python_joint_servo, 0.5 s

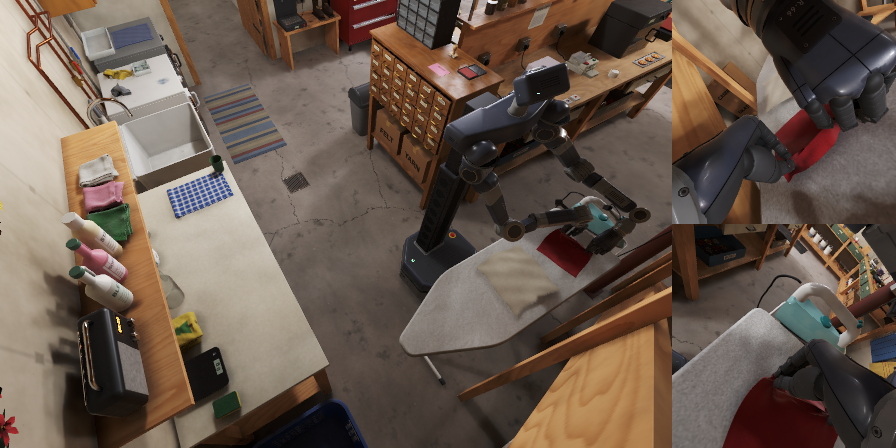R joints -15 52 -58 60 57 -66 -31, 418 194 89, 0 -12 -99, -2 99 -12, 0, tips 19 46 125, 23 57 127, 8 51 127, -12 47 122, -28 49 110. L joints 34 52 -52 47 83 -88 -94, 547 193 84, 0 -13 -99, 5 99 -13, 0, tips 15 -38 125, 17 -51 126, 7 -45 63, -10 -43 56, -22 -42 51. Torso joints 702. Base. Camera 575 -1147 1467, -48 28 -83, 54 84 -4
right.servo_j([-0.260, 0.904, -1.020, 1.056, 0.994, -1.160, -0.539])
right.gripper.move(0.000)
right.move_thumb(0.019, 0.046, 0.125)
right.move_index(0.023, 0.057, 0.127)
right.move_middle(0.008, 0.051, 0.127)
right.move_ring(-0.012, 0.047, 0.122)
right.move_little(-0.028, 0.049, 0.110)
left.servo_j([0.588, 0.912, -0.901, 0.824, 1.442, -1.534, -1.632])
left.gripper.move(0.000)
left.move_thumb(0.015, -0.038, 0.125)
left.move_index(0.017, -0.051, 0.126)
left.move_middle(0.007, -0.045, 0.063)
left.move_ring(-0.010, -0.043, 0.056)
left.move_little(-0.022, -0.042, 0.051)
torso.move(0.702)
base.move(0.000, 0.000, 0.000)

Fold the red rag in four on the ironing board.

right.servo_j([-0.226, 0.954, -1.014, 1.163, 1.022, -1.218, -0.465])
right.move_thumb(0.020, 0.082, 0.106)
right.move_index(0.019, 0.030, 0.116)
right.move_middle(0.005, 0.038, 0.120)
left.servo_j([0.625, 0.946, -0.899, 0.957, 1.415, -1.591, -1.499])
left.move_thumb(0.018, -0.064, 0.114)
left.move_index(0.022, -0.026, 0.114)
left.move_middle(0.007, -0.044, 0.063)
left.move_ring(-0.010, -0.043, 0.055)
torso.move(0.701)
